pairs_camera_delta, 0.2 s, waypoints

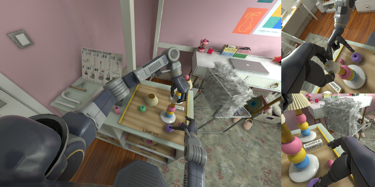R 249 184 623, -28 2 96, 87 -42 26, 96, tips 15 -12 123, 24 104 125, 6 106 125, -10 40 66, -22 39 60. L 202 26 572, 0 66 75, -63 -58 52, 28, tips 13 -26 124, 24 -70 125, 6 -67 125, -10 -42 56, -22 -42 51. Base. Camera 677, 1 -66 -75

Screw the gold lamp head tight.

R: position x=-1 y=+0 z=-1 rotation rx=+0.0 ry=+0.0 rz=+0.0 grip=-1 thumb thumb_x=+0 thumb_y=+0 thumb_z=+0 index index_x=+0 index_y=+2 index_z=+0 middle middle_x=+0 middle_y=+0 middle_z=+0 ring ring_x=-1 ring_y=+0 ring_z=+0 little little_x=+0 little_y=+0 little_z=+0 | L: position x=-3 y=+0 z=+1 rotation rx=+0.2 ry=-13.5 rz=-14.8 grip=+4 thumb thumb_x=+1 thumb_y=+2 thumb_z=+0 index index_x=+0 index_y=-4 index_z=+0 middle middle_x=+0 middle_y=-4 middle_z=+0 ring ring_x=+0 ring_y=+1 ring_z=+0 little little_x=+0 little_y=+0 little_z=+0 | base forward=+0 left=+0 turn_left=+0.0
